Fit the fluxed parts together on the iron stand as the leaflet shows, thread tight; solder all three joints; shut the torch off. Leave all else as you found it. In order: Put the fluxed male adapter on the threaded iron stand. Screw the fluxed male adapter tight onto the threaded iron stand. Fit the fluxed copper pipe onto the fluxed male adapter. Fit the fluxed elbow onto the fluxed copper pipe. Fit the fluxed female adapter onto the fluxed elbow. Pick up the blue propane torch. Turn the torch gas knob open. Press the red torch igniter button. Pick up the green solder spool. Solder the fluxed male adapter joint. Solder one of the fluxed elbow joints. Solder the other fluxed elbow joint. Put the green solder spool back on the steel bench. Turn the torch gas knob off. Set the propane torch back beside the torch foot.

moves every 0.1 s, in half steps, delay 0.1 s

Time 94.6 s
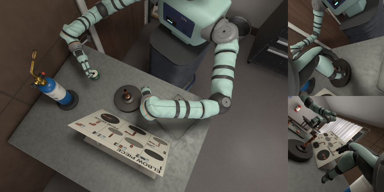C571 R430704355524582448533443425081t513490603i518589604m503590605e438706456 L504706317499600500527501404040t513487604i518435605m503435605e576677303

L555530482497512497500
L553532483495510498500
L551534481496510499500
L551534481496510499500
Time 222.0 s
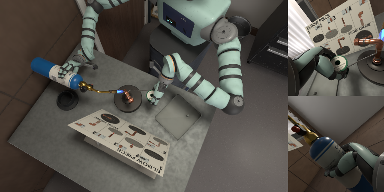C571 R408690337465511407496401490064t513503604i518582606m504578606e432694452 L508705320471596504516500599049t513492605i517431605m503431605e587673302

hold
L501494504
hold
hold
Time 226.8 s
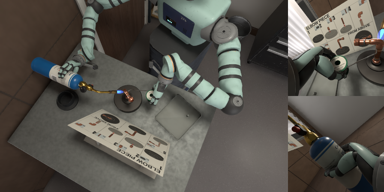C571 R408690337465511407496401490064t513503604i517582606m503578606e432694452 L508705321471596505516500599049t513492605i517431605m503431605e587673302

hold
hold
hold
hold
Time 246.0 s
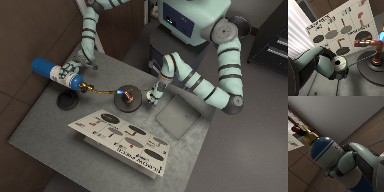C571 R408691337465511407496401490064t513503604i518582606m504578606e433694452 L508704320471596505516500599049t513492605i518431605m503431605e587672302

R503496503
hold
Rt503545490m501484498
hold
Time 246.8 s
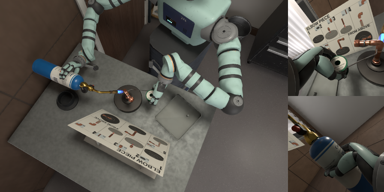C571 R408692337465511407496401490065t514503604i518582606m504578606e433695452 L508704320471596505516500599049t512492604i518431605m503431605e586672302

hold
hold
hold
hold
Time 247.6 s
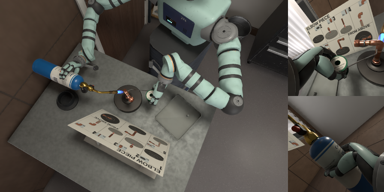C571 R408692337465511407496401490065t514503604i518582606m504578606e433695452 L508704320471596505516500599049t512492604i518431605m503431605e586672302

hold
hold
hold
hold
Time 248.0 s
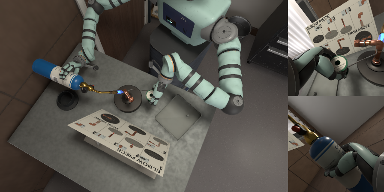C571 R408692337465511407496401490065t514503604i518582606m504578606e433695452 L508704320471596505516500599049t512492604i518431605m503431605e586672302

hold
hold
hold
hold
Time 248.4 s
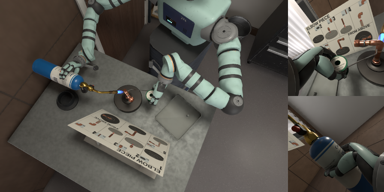C571 R408692337465511407496401490065t514503604i518582606m504578606e433695452 L508704320471596505516500599049t512492604i518431605m503431605e586672302

hold
hold
hold
hold
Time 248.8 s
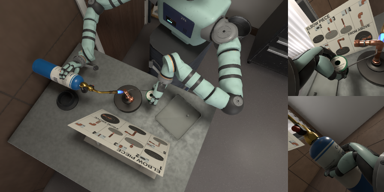C571 R408692337465511407496401490065t514503604i518582606m504578606e433695452 L508704320471596505516500599049t512492604i518431605m503431605e586672302

hold
hold
hold
hold
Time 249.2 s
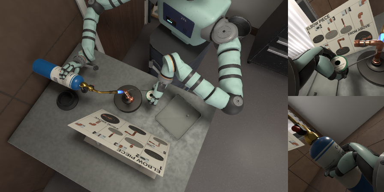C571 R408692337465511407496401490065t514503604i518582606m504578606e433695452 L508704320471596505516500599049t512492604i518431605m503431605e586672302

hold
hold
Rt501545489
Li499524495m502513497
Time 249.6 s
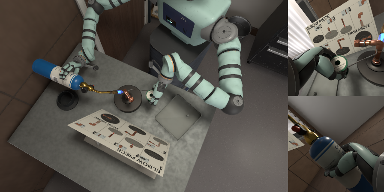C571 R408692337465511407496401490065t514503604i518582606m504578606e433695452 L508704320471596505516500599049t512492604i518431605m503431605e586672302

hold
hold
hold
hold
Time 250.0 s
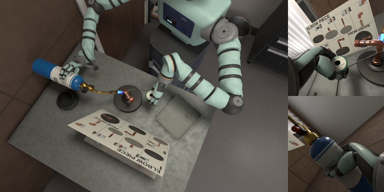C571 R408692337465511407496401490064t513503604i518582606m504578606e433695452 L508704320471596505516500599049t512492604i517431605m504431605e586672302

hold
hold
hold
hold
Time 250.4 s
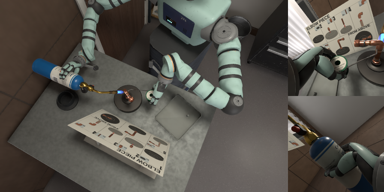C571 R408692337465511407496401490064t513503604i518582606m504578606e433695452 L508704320471596505516500599049t512492604i517431605m504431605e586672302

hold
hold
hold
hold
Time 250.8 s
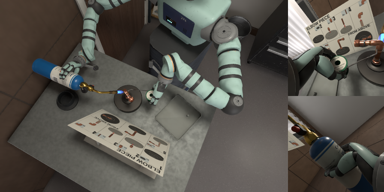C571 R408692337465511407496401490064t513503604i518582606m504578606e433695452 L508704320471596505516500599049t512492604i517431605m504431605e586672302

hold
hold
hold
hold
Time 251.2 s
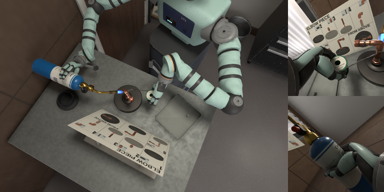C571 R408692337465511407496401490064t513503604i518582606m504578606e433695452 L508704320471596505516500599049t512492604i517431605m504431605e586672302

hold
hold
hold
Lt506464491
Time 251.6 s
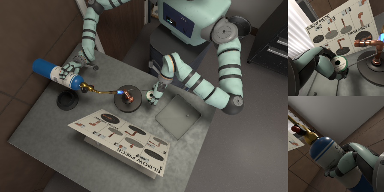C571 R408692337465511407496401490064t513503604i518582606m504578606e433695452 L508704320471596505516500599049t512492604i517431605m504431605e586672302

hold
hold
hold
hold
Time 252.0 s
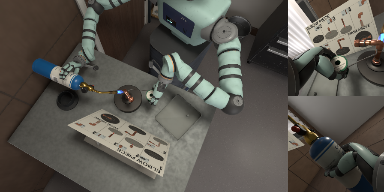C571 R408692337465511407496401490064t513503604i518582606m504578606e433695452 L508704320471596505516500599049t513492605i517431605m504431605e586672302

L499494504
hold
L499496503
hold
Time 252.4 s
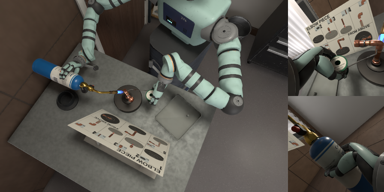C571 R408692337465511407496401490064t513503604i518582606m504578606e433695452 L508704321471596505516500599049t513492605i517431605m504431605e586672302

hold
L498496505
hold
hold
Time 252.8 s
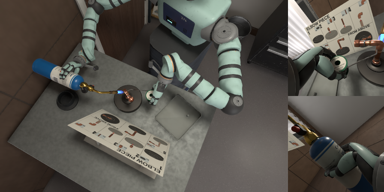C571 R408692337465511407496401490064t513503604i518582606m504578606e433695452 L507704320471596505516500599049t512492605i517431605m504431605e586672302

hold
hold
hold
hold
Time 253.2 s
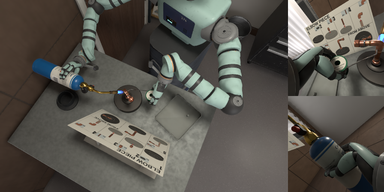C571 R408692337465511407496401490064t513503604i518582606m504578606e433695452 L507704320471596505516500599049t512492605i517431605m504431605e586672302

L498494505
hold
hold
hold
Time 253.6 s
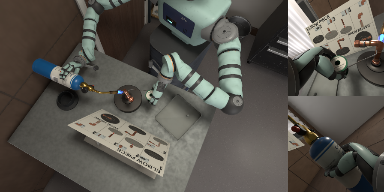C571 R408692337465511407496401490064t513503604i518582606m504578606e433695452 L507704320471596505516500599049t512492604i517431605m504431605e586672302

hold
hold
hold
L498496505
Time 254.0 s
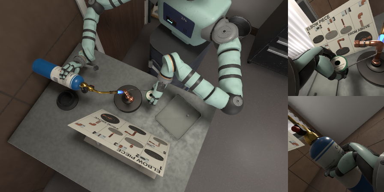C571 R408692337465511407496401490064t513503604i518582606m504578606e433695452 L507704320471596505516500599049t512492604i517431605m504431605e586672302

Lt508464490
hold
hold
hold
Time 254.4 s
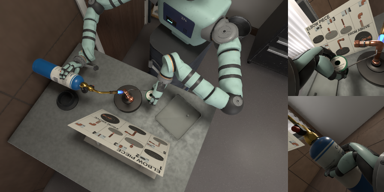C571 R409692337465511407496401490064t513503604i518582606m504578606e433695452 L507704320471596505516500599049t512492604i517431605m504431605e586672302

hold
hold
hold
hold
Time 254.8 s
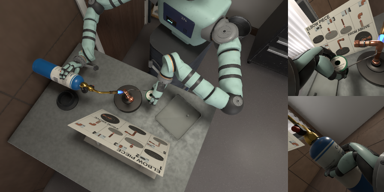C571 R408692337465511407496401490064t513503604i518582606m504578606e433695452 L507704320471596505516500599049t513492604i517431605m504431605e586672302

hold
hold
hold
hold
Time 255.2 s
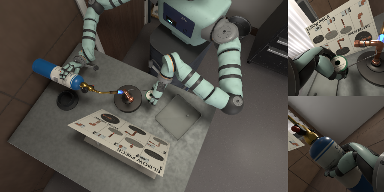C571 R409692337465511407496401490064t513503604i518582606m504578606e433695452 L507704320471596505516500599049t513492604i517431605m504431605e586672302

hold
hold
hold
hold
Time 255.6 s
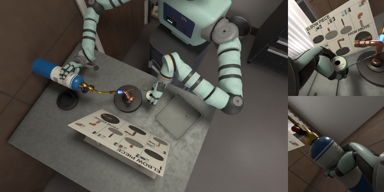C571 R409692337465511407496401490064t513503604i518582606m504578606e433695452 L507704320471596505516500599049t513492604i517431605m504431605e586672302

hold
Rt503545490
hold
hold
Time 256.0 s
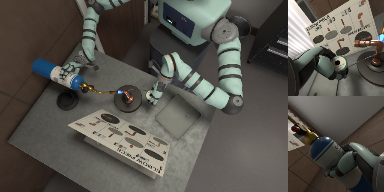C571 R409692337465511407496401490064t513503604i518582606m504578606e433695452 L507704320471596505516500599049t513492604i517431605m504431605e586672302

hold
hold
hold
hold
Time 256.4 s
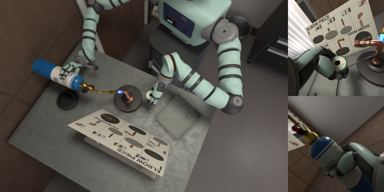C571 R409692337465511407496401490065t514503604i518582606m504578606e433695452 L507704320471596505516500599049t513492604i517431605m504431605e586672302

hold
R499496504
R499500504
R500502506 L499498504
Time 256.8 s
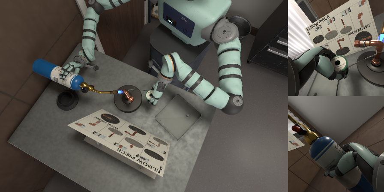C571 R408692337465511407496401490065t514503604i518582606m504578606e433695452 L507704320471596505516500599049t513492604i517431605m504431605e586672302

R502500506
R502500506 L499496504
R500500506t501545489m500485498 L501496504
hold
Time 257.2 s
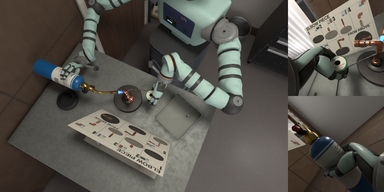C571 R408694338465511407496401490065t514503604i518582606m504578606e433696452 L507704320471596505516500599049t513492605i517431605m504431605e586672302

hold
hold
hold
hold
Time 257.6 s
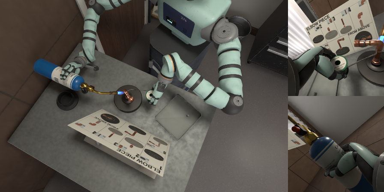C571 R408695338465511407496401490064t514503604i518582606m503578606e433696452 L508704320471596505516500599049t513492605i517431605m504431605e586672302

hold
hold
hold
hold
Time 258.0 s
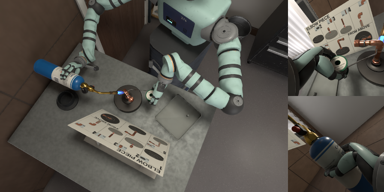C571 R408695338465511407496401490064t514503604i518582606m503578606e433696452 L508704320471596505516500599049t513492605i517431605m504431605e586672302

hold
hold
hold
hold
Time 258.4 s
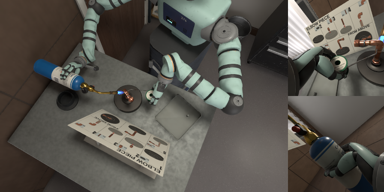C571 R408695338465511407496401490064t514503604i518582606m503578606e433696452 L508704320471596505516500599049t513492605i517431605m504431605e586672302

hold
hold
hold
hold
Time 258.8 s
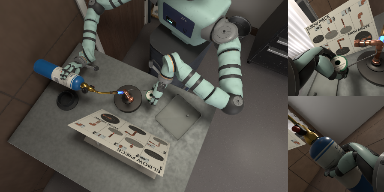C571 R408695338465511407496401490064t514503604i518582606m503578606e433696452 L508704320471596505516500599049t513492605i517431605m504431605e586672302

hold
hold
R501494504
hold
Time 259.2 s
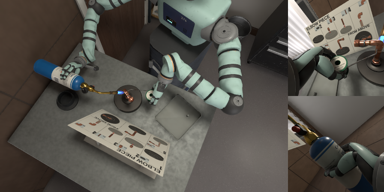C571 R408695338465511407496401490064t514503604i518582606m503578606e433696452 L508704320471596505516500599049t513492605i517431605m504431605e586672302

hold
hold
hold
hold
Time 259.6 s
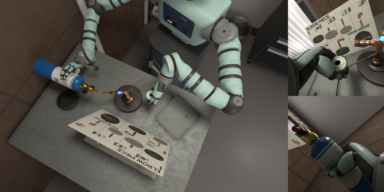C571 R408695338465511407496401490064t514503604i518582606m503578606e433696452 L508704320471596505517500599049t513492605i517431605m504431605e586672302

hold
hold
hold
hold
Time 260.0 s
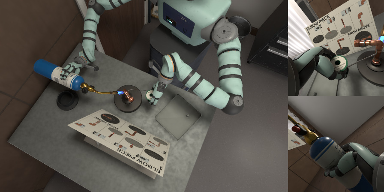C571 R408695338465511407496401490064t514503604i518582606m503578606e433696452 L508704320471596505517500599049t513492605i517431605m504431605e586672302

hold
Rt500545489
hold
hold
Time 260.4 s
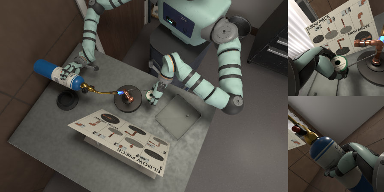C571 R408695338465511407496401490064t513503604i518582606m503578606e433696452 L508704320471596505517500599049t513492605i517431605m504431605e586672302

hold
hold
Rt503545490m501484498
Lm500513497
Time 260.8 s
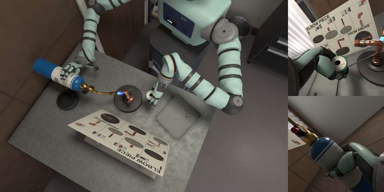C571 R408695338465511407496401490064t512503604i518582606m503578606e433696452 L508704320471596505516500599049t513492605i517431605m504431605e586672302

hold
hold
hold
hold
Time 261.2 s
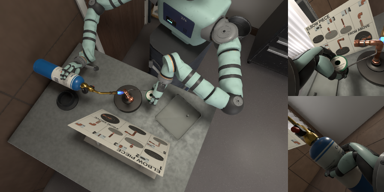C571 R408695338465511407496401490064t512503604i518582606m504578606e433696452 L508704320471596505517500599049t513492605i517431605m503431605e586672302

hold
hold
R501488504 L505496502
R502484506 L509496501
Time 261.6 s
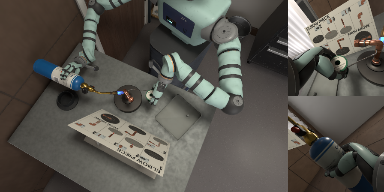C571 R408695338465511407496401490064t512503604i518582606m504578606e433696452 L508704321471596505517500599049t513492605i517431605m503431605e586672302

R502482506 L511494500t505464490
R504482505 L513494500
R504484505 L511494494t499465491m501511498
L507494491
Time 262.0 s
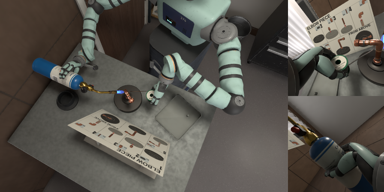C571 R408693338465511407496401490064t512503604i518582606m504578606e433695453 L509704320471596505516500599048t519492605i517431605m503432605e588672302

L503496490t498465491
Rt504545490 L499496492
L495496498
L494496500
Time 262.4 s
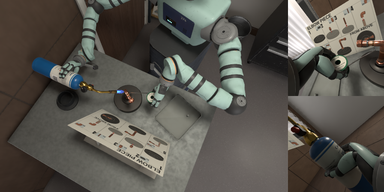C571 R408693339465511407496401490064t513503604i518582606m504578606e433695453 L509704317471596505516500599048t516492605i517431605m503432606e590672302

L496494501t499465491
L499494503
L500496506
L501496508
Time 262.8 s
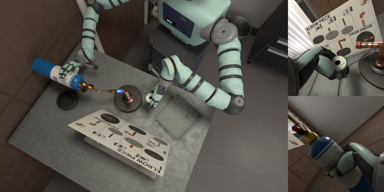C571 R407693339465511407496401490065t514503604i518582606m504577606e433695453 L507705317471596505516500599048t514492605i517431605m503431606e588673302

L501494508
L501494508
hold
hold
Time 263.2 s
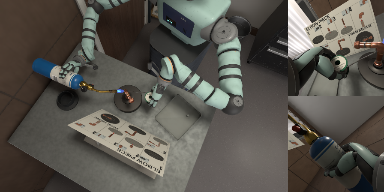C571 R408693339465511407496401490065t514503604i518582606m504577606e433695453 L506705318471596505516500599048t514492605i517431605m503431606e587673302

L503494503
Rt501545489
hold
Lt500465491i500524495m501512497
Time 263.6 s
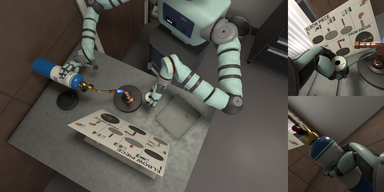C571 R408693339465511407496401490064t514503604i518582606m504578606e433695453 L506705318471596505516500599048t514492605i517431605m503431606e587672302

hold
hold
hold
hold
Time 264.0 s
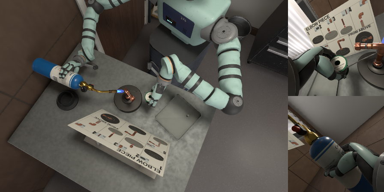C571 R408693339465511407496401490064t514503604i518582606m504578606e433695453 L506705318471596505516500599048t512492604i517431605m503431606e587672302

hold
hold
hold
hold
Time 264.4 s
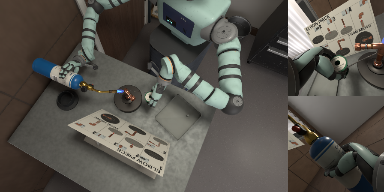C571 R408693339465511407496401490064t514503604i518582606m504578606e433695453 L506705318471596505516500599048t512492604i517431605m503431606e587672302

hold
hold
hold
R507490502
